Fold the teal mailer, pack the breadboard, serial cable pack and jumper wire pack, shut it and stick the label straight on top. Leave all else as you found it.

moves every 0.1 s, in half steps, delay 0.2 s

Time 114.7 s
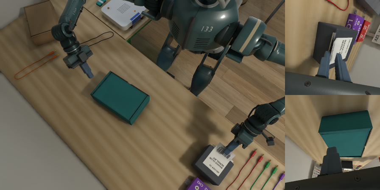C569 R440704350536579451559521578000e434670449 L582715269452571448452429448008e673674334

L501496501
hold
hold
hold
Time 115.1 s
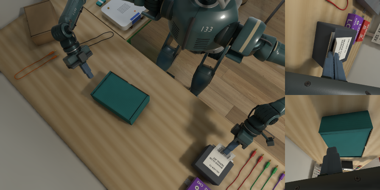C569 R440704349536579451559521578000e434670449 L581714269452570448452429448000e673674334

R500500500500498500500 L501494501
R499500499500496500500 L503486503
R497500497500494500500 L504476504
R499500496500494500500 L503466503
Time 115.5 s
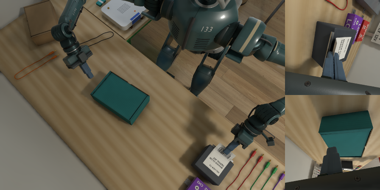C569 R440704349537579451558521579000e434670449 L581713269452570448452429448000e673673334

L503452503
L501440501
L494436503
L479442506
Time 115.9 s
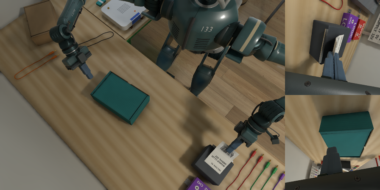C569 R440704349538579453556521580000e434670448 L582704270452571448452429448000e673673335

L451462513
L426482520500498500500
L410494527
L401498529500496500500e422512417
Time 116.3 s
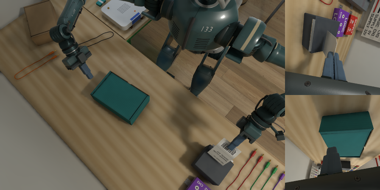C569 R440704349538579453556521580000e434670448 L575694272452571448452429448000e667675325

L403502534e412506421
L405502539500498500500e406504432
L412500549500498500500e406500440
L417500558500498500500
